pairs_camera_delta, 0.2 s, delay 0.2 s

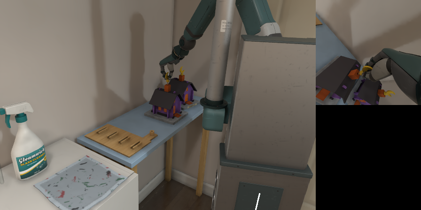R 51 -146 1305, 8 80 59, -81 -29 51, 3, tips 15 36 125, 21 54 126, 5 55 125. Base. Camera 582, 2 -92 -40

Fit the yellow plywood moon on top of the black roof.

position x=-1 y=+4 z=+1 rotation rx=-0.6 ry=-0.1 rz=-1.0 grip=-2 thumb thumb_x=+0 thumb_y=+2 thumb_z=-1 index index_x=+0 index_y=-1 index_z=+0 middle middle_x=+0 middle_y=+0 middle_z=+0 | base forward=+0 left=+0 turn_left=+0.0
